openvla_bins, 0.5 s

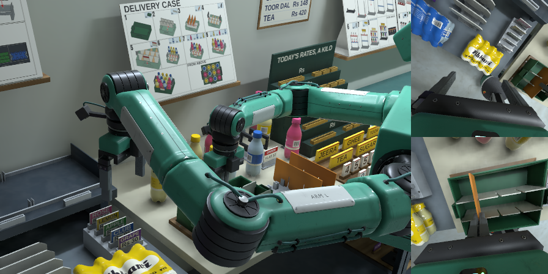R 42 145 1484, -7 90 43, 73 -25 63, 2. L -172 95 1144, -7 90 43, 46 -36 81, 110. Base. Camera 901, 7 -90 -43

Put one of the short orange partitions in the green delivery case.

125 161 143 128 128 128 0 128 128 128 128 128 128 255 128 128 128
